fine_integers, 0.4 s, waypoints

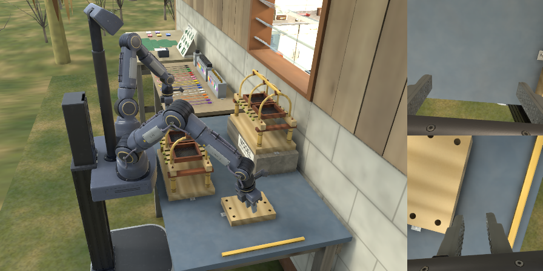R 513 -489 142, 25 9 -96, 34 -94 0, 28. L 310 397 172, 0 0 -100, 1 -100 0, 110. Base. Camera 53 -1481 1093, 22 84 -50, 97 -24 1
51330,-48876,14173,-30235,-5218,-4089,2784,31044,39727,17165,31390,80,-48,11000,0,0,0

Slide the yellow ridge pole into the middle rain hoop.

57475,-58328,4631,-30948,-157,-5475,2784,31036,39712,17174,31396,81,-56,11000,4,-21,-3
